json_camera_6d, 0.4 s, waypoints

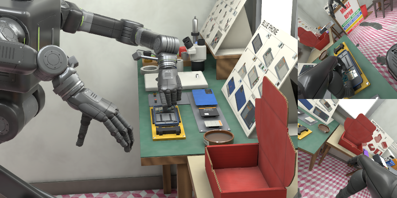R -103 101 1073, 5 94 34, 99 1 -16, 96, tips 15 -12 123, 21 106 124, 4 106 125, -13 107 122, -28 104 102. L 54 39 1530, 5 94 34, -1 -34 94, 20, tips 17 -22 107, 17 -69 108, 6 -45 63, -10 -42 56, -22 -42 51. Base. Camera 1329, -5 -94 -35
{"right": {"position": [-0.103, 0.101, 1.073], "rotation": [0.154, -0.347, 0.925, 0.987, 0.010, -0.160], "gripper": 0.096, "thumb": [0.015, -0.012, 0.123], "index": [0.021, 0.106, 0.124], "middle": [0.004, 0.106, 0.125], "ring": [-0.013, 0.107, 0.122], "little": [-0.028, 0.104, 0.102]}, "left": {"position": [0.054, 0.039, 1.530], "rotation": [-0.999, 0.047, 0.012, -0.005, -0.340, 0.940], "gripper": 0.020, "thumb": [0.017, -0.022, 0.107], "index": [0.017, -0.069, 0.108], "middle": [0.006, -0.045, 0.063], "ring": [-0.010, -0.042, 0.056], "little": [-0.022, -0.042, 0.051]}, "base": [0.000, 0.000, 0.000]}

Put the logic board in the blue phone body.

{"right": {"position": [-0.103, 0.101, 1.073], "rotation": [0.154, -0.347, 0.925, 0.987, 0.010, -0.160], "gripper": 0.096, "thumb": [0.015, -0.012, 0.123], "index": [0.021, 0.106, 0.124], "middle": [0.004, 0.106, 0.125], "ring": [-0.013, 0.107, 0.122], "little": [-0.028, 0.104, 0.102]}, "left": {"position": [0.054, 0.039, 1.530], "rotation": [-0.999, 0.047, 0.012, -0.005, -0.340, 0.940], "gripper": 0.023, "thumb": [0.017, -0.020, 0.107], "index": [0.017, -0.072, 0.108], "middle": [0.006, -0.045, 0.063], "ring": [-0.011, -0.042, 0.057], "little": [-0.022, -0.042, 0.050]}, "base": [0.000, 0.000, 0.000]}
